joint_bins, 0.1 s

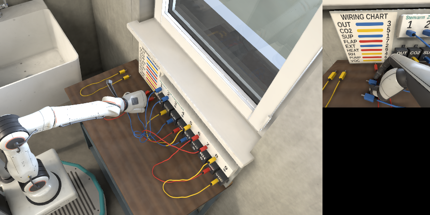R joints -3 0 118 37 21 -8, 657 133 20, 18 54 -82, 95 -32 0, 12, tips 23 43 176, 22 90 178, 9 61 106, -14 57 94, -30 55 85. Torso joints 179. Base. Camera 226 -631 1248, 35 43 -83, 83 -56 7

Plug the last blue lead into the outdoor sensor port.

128 128 128 128 128 128 0 129 135 126 129 122 126 128 128 126 128 128 127 128 128 127 128 128 128 128
